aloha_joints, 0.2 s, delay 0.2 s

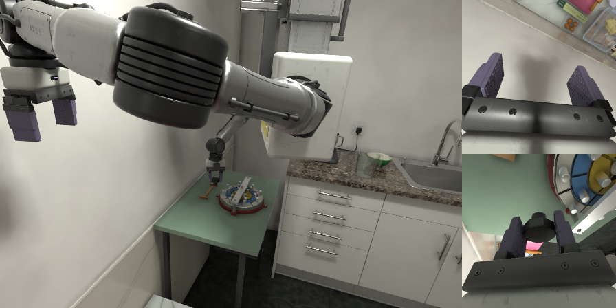R joints 12 73 -62 113 59 -51 -61, 265 -380 963, -4 17 -99, -97 -23 0, 42. L joints 114 57 -101 95 103 -98 38, 525 358 1427, 0 0 -100, 0 100 0, 94. Torso joints 605. Base. Camera 183 814 1572, 1 -93 -36, -100 -3 6
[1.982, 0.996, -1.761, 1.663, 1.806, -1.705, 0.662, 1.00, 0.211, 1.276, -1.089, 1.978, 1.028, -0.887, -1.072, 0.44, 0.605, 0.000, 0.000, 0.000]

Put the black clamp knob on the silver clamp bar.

[1.982, 0.995, -1.762, 1.662, 1.806, -1.705, 0.662, 1.00, 0.160, 1.417, -1.187, 2.097, 0.982, -0.843, -1.557, 0.34, 0.604, 0.000, 0.000, 0.000]
